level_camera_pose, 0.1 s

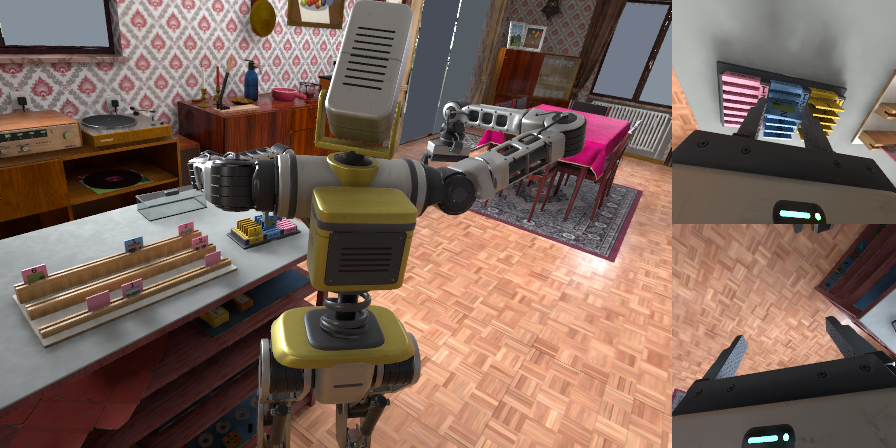R 352 414 1164, 0 100 0, -98 0 -19, 110. L -143 614 1240, -9 99 -8, -74 -13 -66, 47. Base. Camera 684, 5 44 89, 99 -10 0
R588603541500600500402500481110 L464653560491599492426487434047 B500500500

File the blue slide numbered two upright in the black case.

L464655560492599493426489434043
